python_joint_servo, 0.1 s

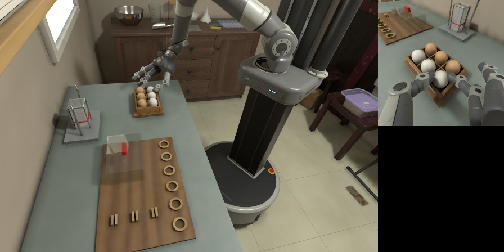R joints 49 54 -31 113 -59 -93 137, 398 -410 68, 80 19 -58, 24 -97 1, 28, tips 0 -27 176, 30 95 176, 0 24 178, -30 95 176. Torso joints 794. Base. Camera 940 376 676, -54 -50 -67, -73 68 7
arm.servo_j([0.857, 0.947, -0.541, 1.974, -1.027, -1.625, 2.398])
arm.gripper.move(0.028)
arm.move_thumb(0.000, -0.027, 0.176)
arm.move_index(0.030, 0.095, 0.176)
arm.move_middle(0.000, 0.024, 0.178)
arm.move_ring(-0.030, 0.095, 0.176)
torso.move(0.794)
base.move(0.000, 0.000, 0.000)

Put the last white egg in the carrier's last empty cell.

arm.servo_j([0.857, 0.949, -0.541, 1.973, -1.027, -1.624, 2.396])
arm.gripper.move(0.032)
arm.move_thumb(0.000, -0.030, 0.176)
arm.move_index(0.030, 0.095, 0.175)
arm.move_middle(0.000, 0.027, 0.178)
base.move(0.000, 0.000, -0.001)
